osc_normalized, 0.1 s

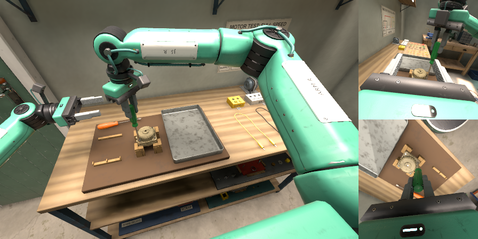R 547 36 264, 1 1 -100, -75 66 0, 21. L 619 152 258, 0 -100 2, -100 0 0, 75. Base. Camera 137 -20 583, 71 -19 -68, -26 -97 0

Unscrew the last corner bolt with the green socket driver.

[-0.005, 0.005, 0.023, -0.002, -0.002, -0.321, 1.00, 0.000, 0.000, 0.000, 0.000, 0.000, 0.000, -0.37, 0.000, 0.000, 0.000]
